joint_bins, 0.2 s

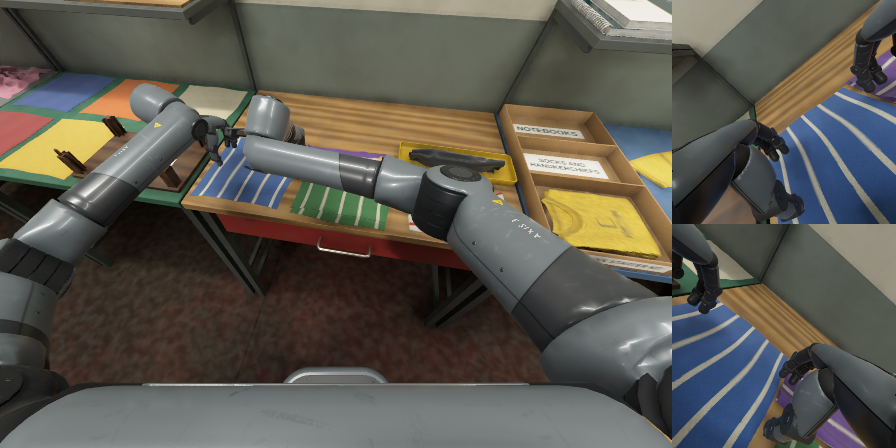R joints 72 7 -69 64 32 -80 83, 662 126 835, 1 0 -100, 99 -17 1, 59, tips 17 9 124, 27 85 125, 6 85 125, -13 41 66. L joints 38 53 -32 87 52 -60 20, 699 311 835, 2 0 -100, -98 17 -2, 59, tips 16 -9 124, 27 -84 125, 6 -85 125, -13 -40 67. Torso joints 561. Base. Head 0 55. Camera 122 -1 1305, 57 0 -82, 0 -100 0

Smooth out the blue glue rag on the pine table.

130 117 124 110 127 137 129 158 128 128 128 128 128 128 128 128 128 128 128 128 129 127 124 119 130 136 123 157 128 128 128 128 128 128 128 128 128 128 128 128 128 128 128 128 128 128
